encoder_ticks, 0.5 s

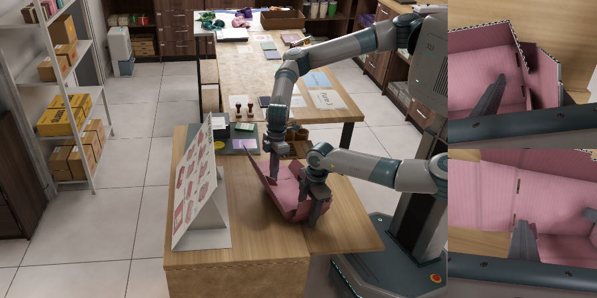R joints 73 22 -89 78 77 -72 57, 687 -73 39, 6 14 -99, 0 99 15, 0. L joints 72 26 -92 84 73 -76 60, 652 121 14, 5 -2 -100, 2 100 -2, 69. Torso joints 819. Base. Camera 1200 866 938, -26 -77 -58, -94 33 -1
2878,2301,1031,2935,2928,1228,2695,0,2865,2340,1001,3007,2874,1178,2730,69,819,0,0,2048

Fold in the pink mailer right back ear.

2879,2456,1027,3104,2920,1212,2711,0,2858,2327,986,2994,2852,1177,2745,70,818,0,0,2048
